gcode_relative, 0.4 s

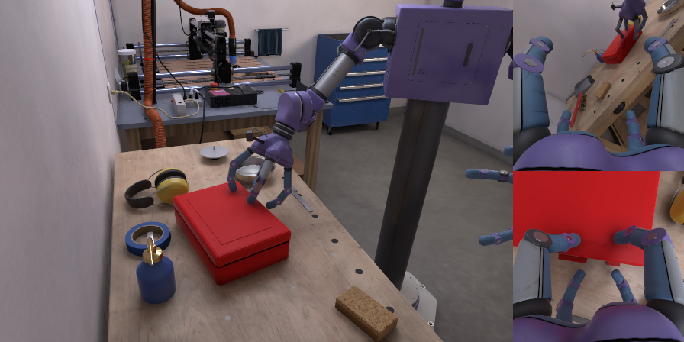R 647 -522 80, 46 -32 -83, -89 -22 -40, 92, tips 0 -57 179, 56 -6 178, -1 55 178, -56 0 178. L 729 38 211, 23 -97 -7, -97 -23 0, 195, tips 0 110 179, 110 0 179, 0 -110 179, -110 0 179. Camera 1499 -292 624, -85 -22 -47, -25 97 1

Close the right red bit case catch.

T1 G91 G1 X9.4 Y21.4 Z59.9 A1.0 B1.4 C-0.2 S121.3
T1 M100 (thumb) 0.0 -5.7 0.1
T1 M100 (index) 5.5 1.0 0.2
T1 M100 (middle) 0.0 6.2 0.3
T1 M100 (ring) -5.5 0.0 0.2
T2 G91 G1 X0.2 Y-1.3 Z0.0
